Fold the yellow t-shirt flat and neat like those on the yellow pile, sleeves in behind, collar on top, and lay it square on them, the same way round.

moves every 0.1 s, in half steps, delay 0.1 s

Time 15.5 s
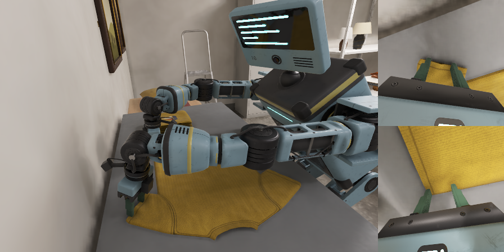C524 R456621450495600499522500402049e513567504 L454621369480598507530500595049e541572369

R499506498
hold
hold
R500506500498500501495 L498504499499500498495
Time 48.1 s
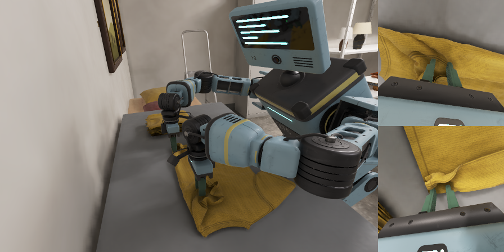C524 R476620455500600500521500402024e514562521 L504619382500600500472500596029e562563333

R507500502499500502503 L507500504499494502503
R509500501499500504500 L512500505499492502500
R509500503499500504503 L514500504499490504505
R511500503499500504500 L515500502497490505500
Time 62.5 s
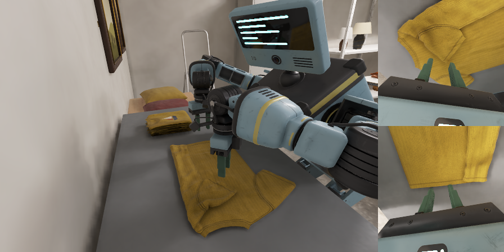C524 R510602465500600500405500468034e523544540 L525598379500600500543500591040e575555324

R504502501500506500500 L531494507499510498500
L509498503
hold
hold
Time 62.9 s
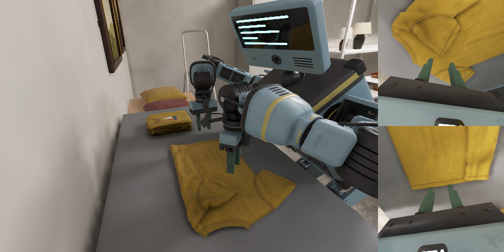C524 R511602465500600500404500470034e523544540 L529597381500600500547500589040e577555323

B498500500
B490500500
L502500499 B476500499
L506498500501500502500 B462500499
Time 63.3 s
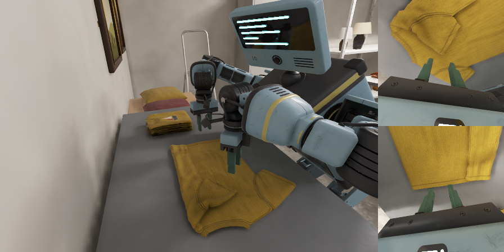C524 R514603466500600500404500471034e528544541 L533597381501600500547500589040e581555324

B456500499
B460500500
B474500500
hold
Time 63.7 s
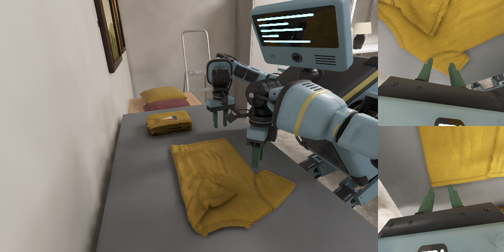C524 R532602469499600500404499471034e544544545 L551596385499600500547500588040e597555327

L491504499
hold
hold
hold
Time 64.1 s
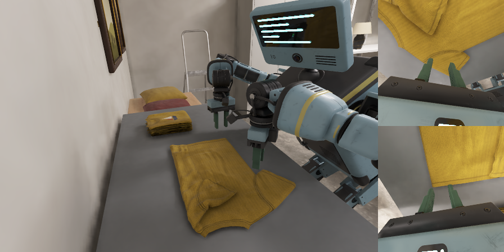C524 R531602469500600500404500471034e544544545 L549597385500600500547500588040e597555327

hold
hold
hold
hold
R501504502500502500500 L516506505500504500500
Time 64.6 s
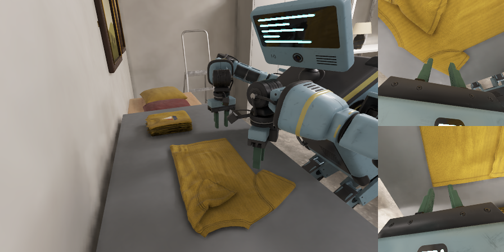C524 R531602469500600500404500471034e544544545 L549597385500600500547500588040e597555327

R501510504 L533514511500510500497
R502512506500502500500 L540516513500512500500
R501512504500504500500 L537516512500510500500
R501512504500504500500 L535516512500510500500
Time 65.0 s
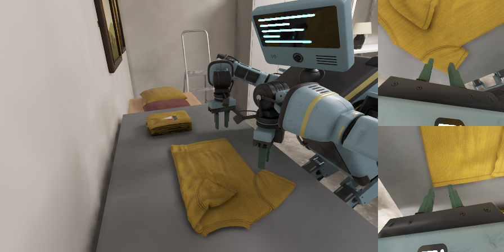C524 R531605470500600500404500473034e544545545 L557600388499600500553500585037e599557325

R501512504500504500497 L533516511499512498500
R501512504500504500497 L531516512499512498500
R501514504 L528516510502512499496
R501514504500502500500 L526518509502512499500
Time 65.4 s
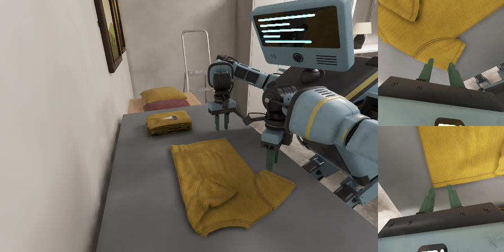C524 R531607471500600500403500475031e543547546 L563603390500600500560500580032e600558324

R501514504500504500500 L523518508500510500500
R501514502 L519518507500510500500e504500499
R501514502500502500500 L516518505500512500497
R501512502500504500500 L513516502499512498500
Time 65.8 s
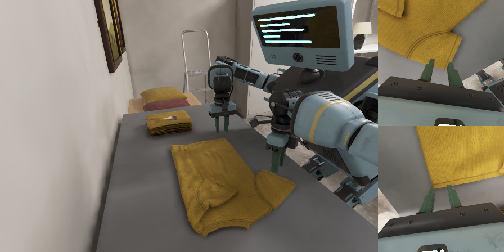C524 R532610471500600500403500477031e543548547 L567607391500600500566500575029e601559323

R501512502 L511518501499510498500
R498514501 L507518502500506500500
R498516501 L505518503
R500514500 L504518501
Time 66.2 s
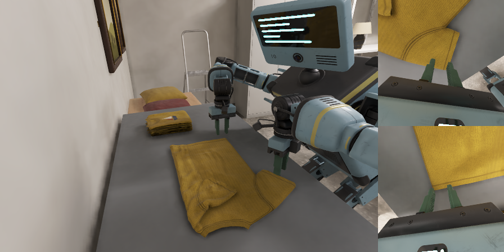C524 R531613472500600500402500478031e543549547 L569611392500600500570500571030e601561323

R501514502 L504520501500502500500
R501514502 L502520501
R500516500 L502520501
R500516500 L502520499
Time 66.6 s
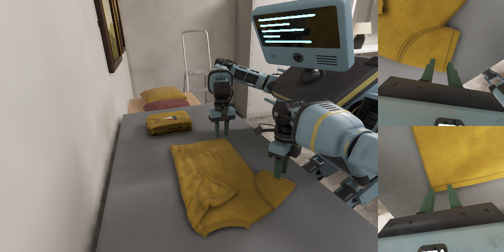C524 R532617472500600500402500478031e542551547 L570616392500600500571500570030e601564322

R500516500 L502520499
R500516500 L500520500500502500500
R500514500e499500498 L500520500
R500508500
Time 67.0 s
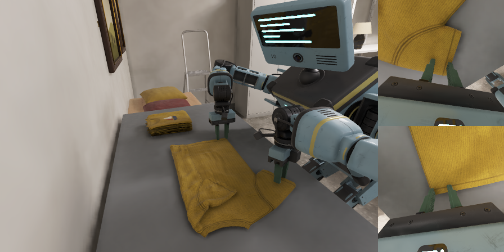C524 R532620472500600500402500478031e542552547 L571619392500600500571500570030e601566322

hold
R500500500
L500500500
hold
R500502500 L500504500
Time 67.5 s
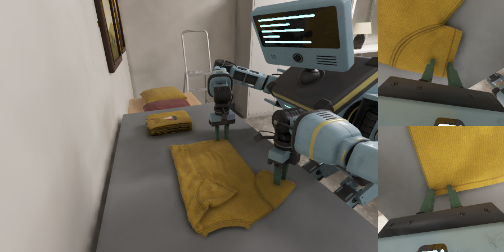C524 R532620472500600500402500478031e542552547 L571620392500600500572500570030e601566322

R501504502 L500506500
R501508502 L500506500
R503508503 L501506502
R503506503500500500497 L500506500
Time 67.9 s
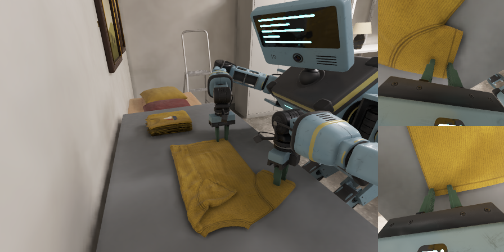C524 R532622472500600500402500478031e541553547 L571622392500600500571500570029e601567322

R501504502 L500506500
R500504500
R500504500
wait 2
R500504500500500500503
hold
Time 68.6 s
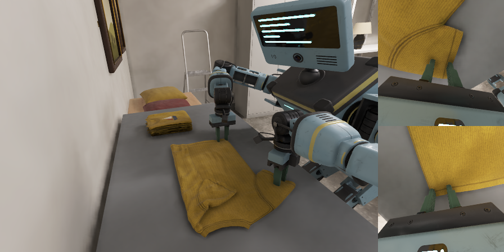C524 R532622473500600500402500478028e542553547 L571622392500600500572500570029e601567322

hold
R500504500499500498497
R500504500499500498494 L500506500500500500495
R498504501 L499506498
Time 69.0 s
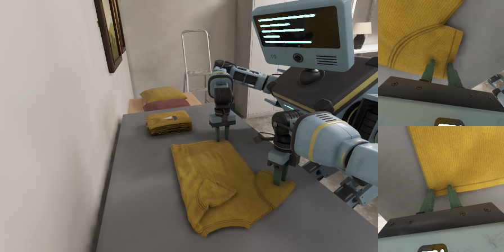C524 R532622473500600500402500478025e542553547 L571622392500600500572500570029e601567322

R496504499500500500496 L497504497500500500495
R496504499 L494504495
R496504499500500500496 L494506495500500500497
R494504500 L496504495
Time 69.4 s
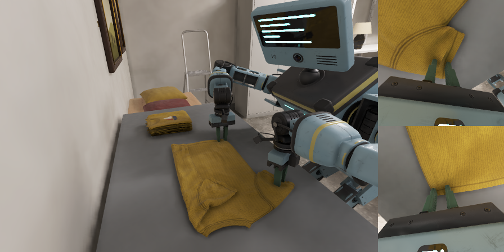C524 R531622473500600500402500478018e541553547 L570622392500600500572500570018e601567322

R493504498500500500494 L496504495498500501494
R493504498 L494504495
R493504498500500500496 L494504495500500500495
R493504498 L494506494
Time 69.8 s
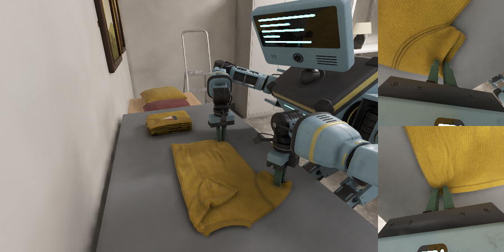C524 R530622472499600500402499478006e541553547 L569622391500600500572500570006e602567322

R493504498502500499495 L494504494500500500495
R493504498 L494504495
R496504499
hold
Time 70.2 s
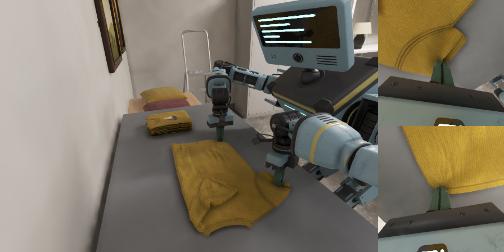C524 R529622472500600500402500478002e541553546 L569622390500600500572500570003e602568321

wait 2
L498504499
R498502501 L498502499
R498498499 L498498499
R496494499 L495490497498502501500e500490500
R496490499 L495484497e497484505
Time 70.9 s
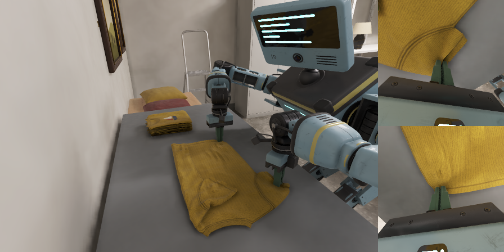C524 R528621472500600501402500478002e541553546 L568620390500600500572500569003e602567321

R498486501 L496482499500504500500
R498486501 L496484499
R498486499 L496484499500502500500
R498488499 L496486499
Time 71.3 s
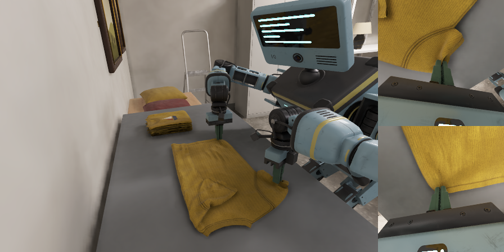C524 R528618472500600500402500478002e541552546 L567617389500600500573500568003e602565322

L496490499500502500500
R500498500
L500498500
hold
hold
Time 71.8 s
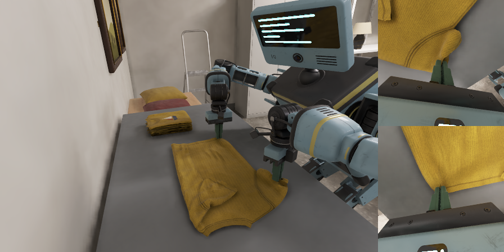C524 R528617472500600500402500478002e542552546 L567616389500600500574500567003e602564322

R500500500
R498498501499500498500 L496494499500502500500
R496494499 L489482499500508500500
R496490499499500498500 L484472496500512500500
R494490500501500496500 L482470495500512500500
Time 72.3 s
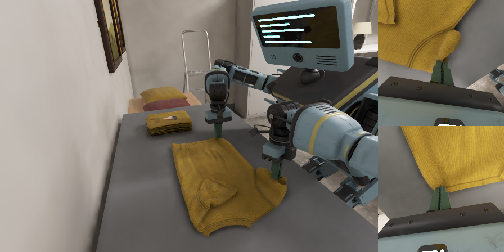C524 R527616472501600500402501478002e542551546 L565612389500600500577500564003e601563322

R494492500 L480472496498512501500
R493494498501500498500 L478474496498512501500
R491492499501500498500 L477476494500512500500
R492492500501500496500 L477480494500512500500
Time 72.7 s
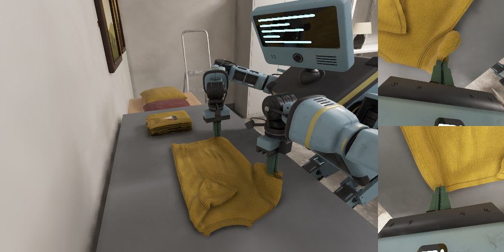C524 R526614471504600501402504478002e541551545 L560607388500600500582500557003e600561324

R493494498501500496500 L475482495499512498500
R493496498502500493500 L474482496501514496500
R491496499502500493500 L474482496503516495500
R489496499501500491500 L471484494501516496500e486492510
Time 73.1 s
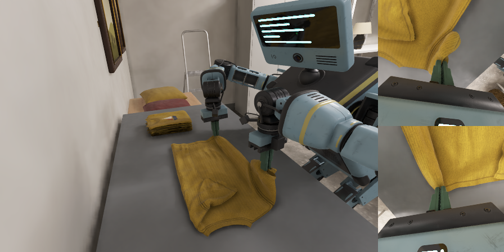C524 R524613471509600502403509479002e541552543 L554602387503600501588497547003e597560325

R489496497501500491500 L469484495501518496500e485488513
R489496497501500491500 L467486495501518496500
R489498499502500493500 L467488493503516495500
R489498497502500493500 L467488493503516495500
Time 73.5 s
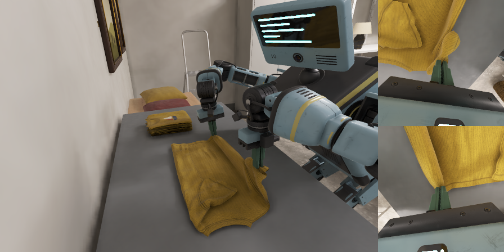C524 R522612471514599503403515479002e539552541 L547599385506600502593494536003e593559328

R489498497501500491500 L467490493501516496500
R489498497501500491500 L467494495500518494500
R487500500501500491500 L467498495502518493500
R489500497501500491500 L467502495503516495500
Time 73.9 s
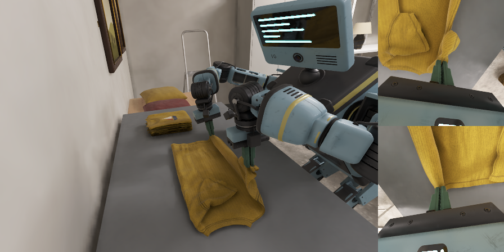C524 R519612470521598504404521479002e538554538 L540598384511599502596489524003e589559332

R489502497501500491500 L467504493505516494500
R489502497503500491500 L467506493505516494500e481498518
R489504497503500491500 L465510496504516493500e482486522
R489504499501500491500e497502482 L465510496504518493500e478488523
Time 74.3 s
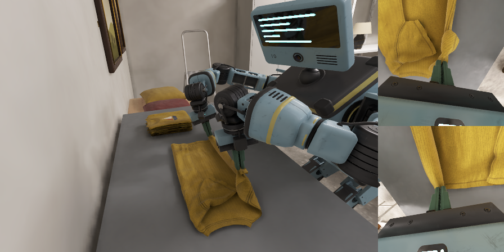C524 R516612470527596506406528480002e537555534 L533599383516599504598484512003e584558336

R489504499501500491500 L467512495505518494500e476498524
R489500497502500493500 L469512493505516494500
R493506496503500491500 L470516492505516494500
R491508499501500491500 L474514496504516493500
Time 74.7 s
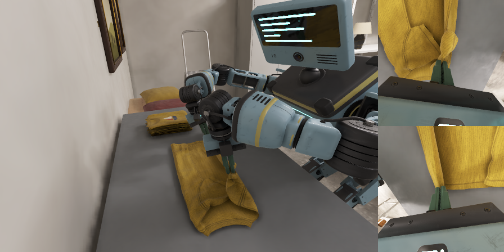C524 R514613469534594507408534480002e536556530 L526602381521598505598479499003e580559341

R491506499501500491500 L474514497502516493500
R491504499501500491500 L476514497503514495500
R493504498502500493500 L477514494505512496500
R495504497502500493500 L479516494505510496500e485490519
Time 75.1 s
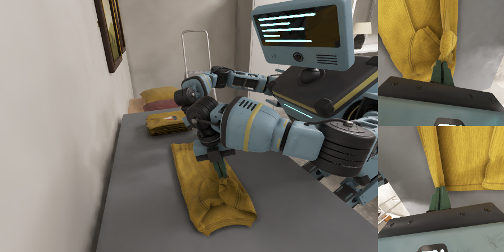C524 R513614469539592508410540481002e535558527 L520605380526596506596475488003e575561346

R494504500502498493500 L480516496503510495500
R494506500502500493500 L480516496503510495500
R493506498502500493500 L482520497505512496500
R496506499501500491500 L484522496505512496500
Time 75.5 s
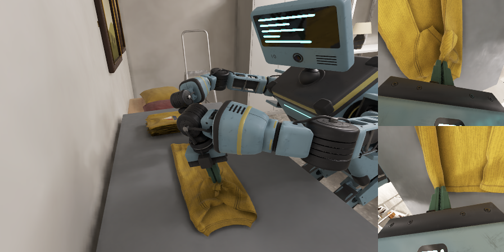C524 R511615469544589510413545481002e534560523 L516609379529595507594472480003e572562351

R496506499501500491500 L487522498505510494500
R496506499502500493500 L487522498505510494500
R498504499501500496500 L491518499503508497500
R500502500501500498500
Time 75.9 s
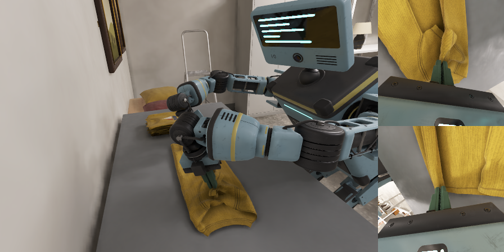C524 R510617468548587510415550482002e534562520 L514614379533594508591470473003e569565355

R500500500 L498500501500502500500
hold
L500500500
hold
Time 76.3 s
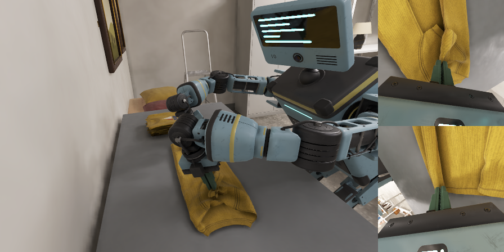C524 R510617468549587511415550482002e534562520 L513614379533594507591470472003e569565355

R500502500 L498502499
R498504499 L491506499
R496506499 L489508499
R496506499 L491506499
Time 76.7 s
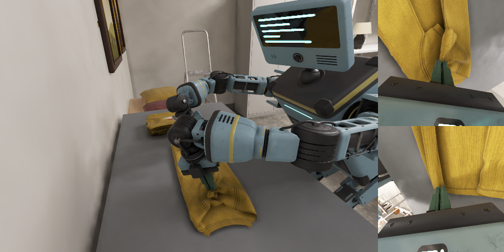C524 R510617468549587511415550482002e534563519 L512615379533594507591470472003e568566357

L494504500
L496504499
R500500500497500505510 L496502499499500502510
R498498501496500514507 L498500499499500509507
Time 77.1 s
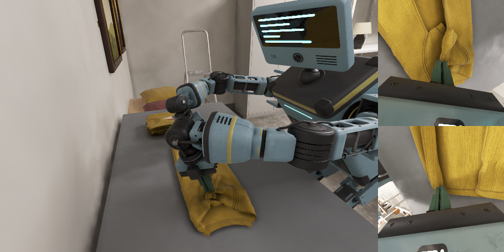C524 R509618468546588510414547481011e534563520 L511615378532595507592471472013e567566358

R498496501496500520503 L498498501498500513510
R500496500494500523500 L500498500498500513500
R500496500494500523508 L500500500498500513520
R500496500494500523500 L498498501496500516500
